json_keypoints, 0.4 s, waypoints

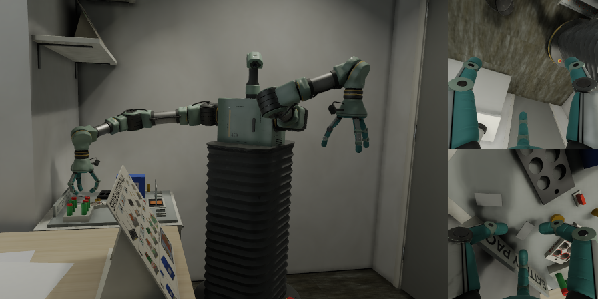R 508 -567 54, -1 1 -100, 42 91 0, 57, tips 0 -36 138, 32 18 138, -32 18 138. L 331 500 334, 0 0 -100, 0 -100 0, 142, tips 0 82 147, 71 -41 147, -71 -41 147. Base. Camera 1593 737 470, -86 -48 -13, -49 87 3
{"right": {"points": [508.2, -568.2, 173.7, 491.6, -602.4, 53.6, 523.6, -532.6, 53.8], "thumb": [0.0, -36.5, 138.1], "index": [31.6, 17.9, 137.6], "middle": [-31.7, 18.0, 137.8]}, "left": {"points": [330.8, 499.9, 453.6, 330.6, 419.0, 333.5, 330.6, 581.1, 333.7], "thumb": [0.0, 82.0, 146.6], "index": [71.1, -41.0, 146.5], "middle": [-71.1, -41.0, 146.5]}, "base": [0.0, 0.0, 0.000]}

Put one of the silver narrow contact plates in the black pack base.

{"right": {"points": [513.5, -578.5, 157.5, 495.8, -613.2, 37.7, 530.7, -544.6, 37.3], "thumb": [0.0, -37.1, 137.3], "index": [31.5, 17.3, 137.6], "middle": [-31.0, 17.3, 137.4]}, "left": {"points": [330.4, 500.4, 453.5, 330.2, 419.4, 333.4, 330.2, 581.5, 333.6]}, "base": [0.0, 0.1, 0.000]}
